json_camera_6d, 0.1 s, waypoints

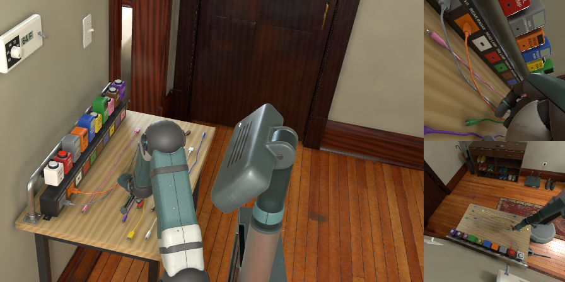R -273 184 1759, 8 53 84, -64 -62 45, 18, tips 17 24 106, 17 70 108, 6 44 75. Base. Camera 1216, 11 -83 -55
{"arm": {"position": [-0.273, 0.184, 1.759], "rotation": [-0.763, 0.579, -0.287, -0.641, -0.619, 0.454], "gripper": 0.018, "thumb": [0.017, 0.024, 0.106], "index": [0.017, 0.070, 0.108], "middle": [0.006, 0.044, 0.075]}, "base": [0.000, 0.000, 0.000]}

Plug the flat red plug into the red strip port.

{"arm": {"position": [-0.250, 0.192, 1.761], "rotation": [-0.597, 0.765, -0.241, -0.776, -0.474, 0.416], "gripper": 0.017, "thumb": [0.017, 0.024, 0.106], "index": [0.017, 0.070, 0.108], "middle": [0.006, 0.044, 0.075]}, "base": [0.000, 0.000, 0.000]}
